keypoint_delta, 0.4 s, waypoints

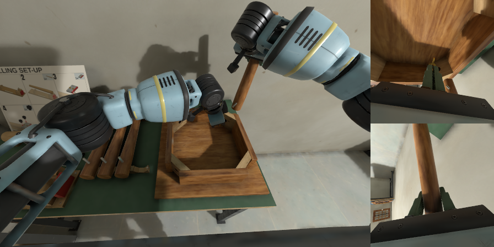R 267 214 510, 52 63 58, -74 -1 67, 37. L 133 402 369, 34 90 28, -14 -24 96, 3. Base. Camera 519, 0 75 66, 100 0 0

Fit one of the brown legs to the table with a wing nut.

R503498497492500506507500492 L485523488505469549522464565 B500500500
